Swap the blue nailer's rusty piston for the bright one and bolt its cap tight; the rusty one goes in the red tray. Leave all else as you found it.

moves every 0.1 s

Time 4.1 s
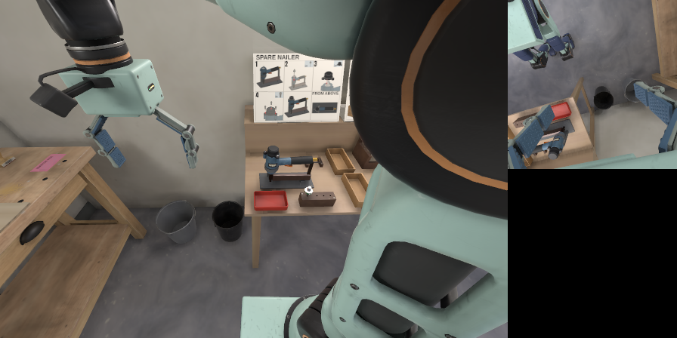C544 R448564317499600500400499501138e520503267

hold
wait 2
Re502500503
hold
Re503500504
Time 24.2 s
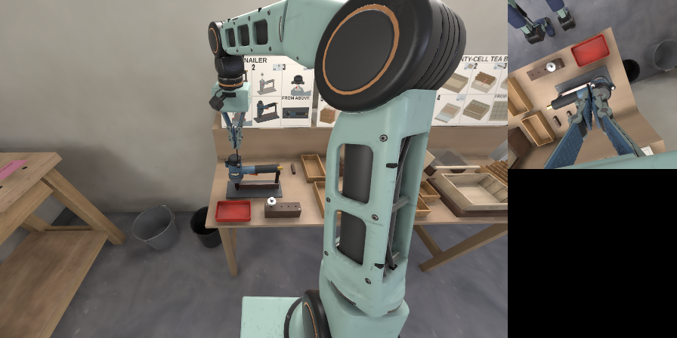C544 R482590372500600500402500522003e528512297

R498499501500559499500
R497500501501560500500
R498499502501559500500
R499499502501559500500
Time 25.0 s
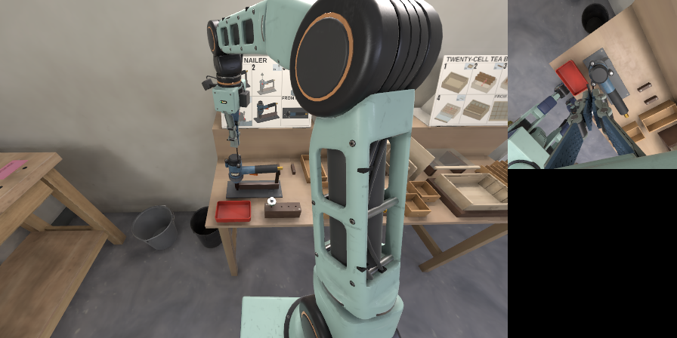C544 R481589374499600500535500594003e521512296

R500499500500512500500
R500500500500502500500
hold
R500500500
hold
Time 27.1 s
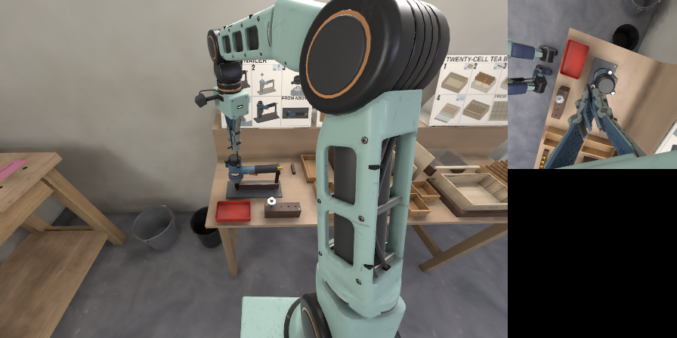C544 R481593373500600500433500574003e524512297

R501501499500440500500
R502501500499441501500
R502501500499440501500
R502501501499440501500
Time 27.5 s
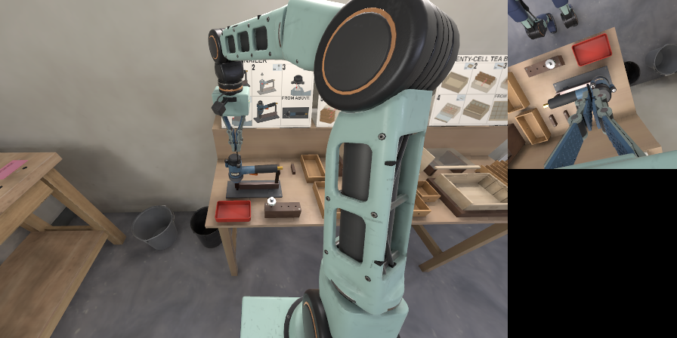C544 R482593373500600500400500494003e528513298

R502501501500441501500
R502501502500440501500e512503507
R501501502500440501500
R501501502500440501500
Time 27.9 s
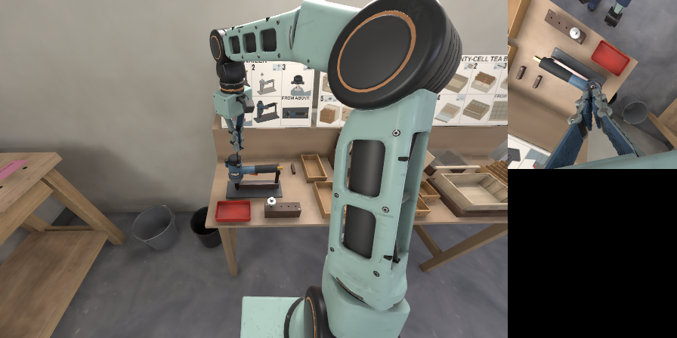C544 R483593373500600500433500425003e532514301

R500502503500441501500
R499502503499440501500
R499502503499440501500e513508513
R499502503499440501500
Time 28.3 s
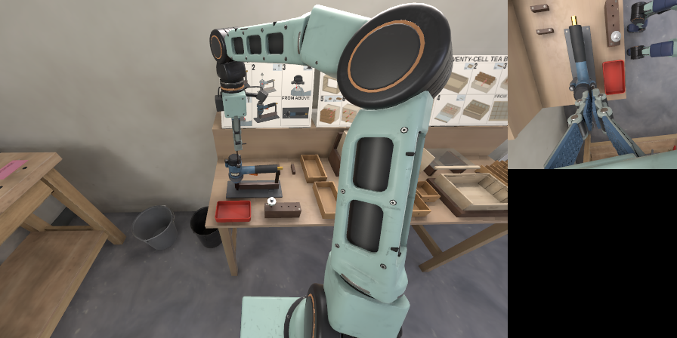C544 R483593374501600500527500404003e537517305

R498502502500440501500
R498502502499441501500
R498502502499440501500e514512514
R498502501499440501500
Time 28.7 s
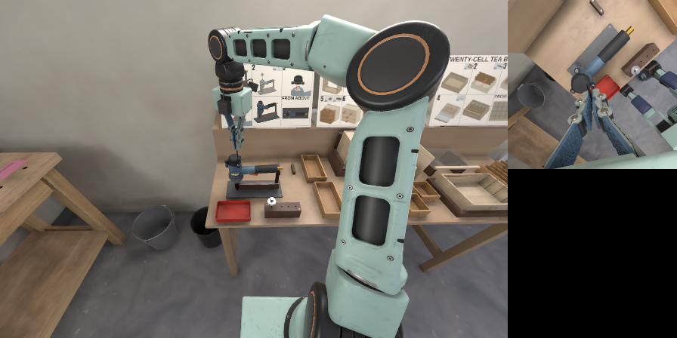C544 R483593375501600500592500461003e542521310

R498502501499441501500
R497501501499445501500
R499498501499469500500
R500494500500497501500
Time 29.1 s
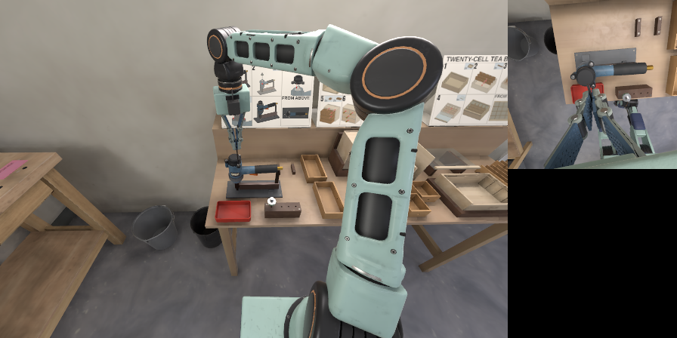C544 R482592375500600499598500520003e545525314

R501494500501527500500
R502497499501549500500e493490490
R502500499500558500500
R503500499500559500500
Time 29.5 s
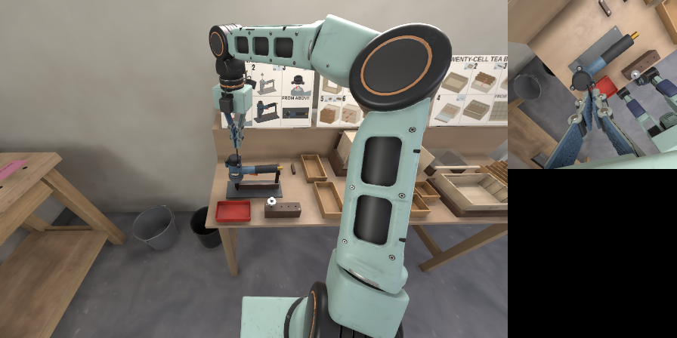C544 R483591375500600500592500462003e543521310

R502499498500560499500
R501500498501559499500
R501500498501559499500
R500500497501560500500
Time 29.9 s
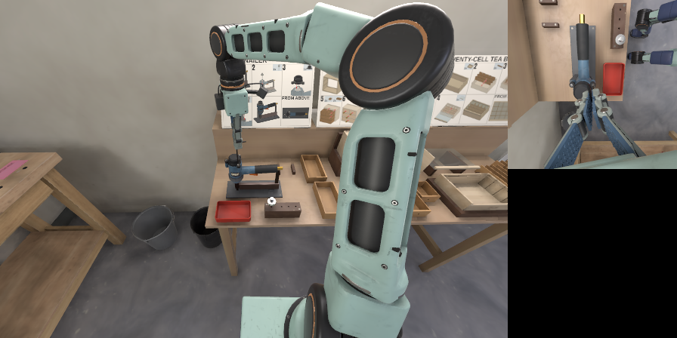C544 R483591374500600500516500401003e537517305

R500499497500560500500e491494491
R500499498500559500500
R499500498500560500500
R498500498500559500500
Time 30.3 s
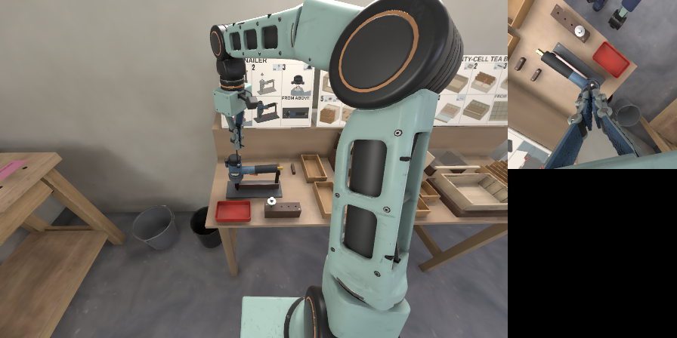C544 R483591373500600500442499418003e533514301

R498500498500559499500
R498500499501560499500
R497500500501560499500
R497500500501560500500e494499498
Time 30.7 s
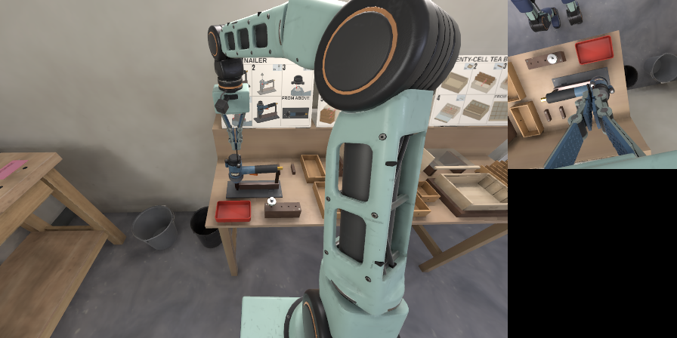C544 R482591373500600500400500505003e528513298

R498500501500560500500
R499500501500560500500
R497500501501560500500
R498500502501559500500
